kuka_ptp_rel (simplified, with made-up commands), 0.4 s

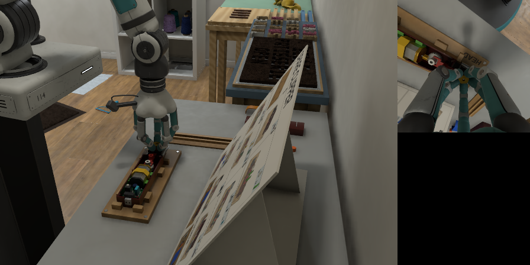R joints -10 18 138 -1 24 -64, 400 57 854, 0 0 -100, 28 96 0, 15, tips 0 -16 146, 15 -5 146, 10 13 146, -9 13 146, -15 -4 146. Torso joints 670. Base. Camera 788 -694 1364, -30 82 -50, 94 34 0

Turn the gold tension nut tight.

PTP_REL {A1 -0.05, A2 0.02, A3 -0.10, A4 -0.18, A5 0.25, A6 42.08}
GRIP(0.5)
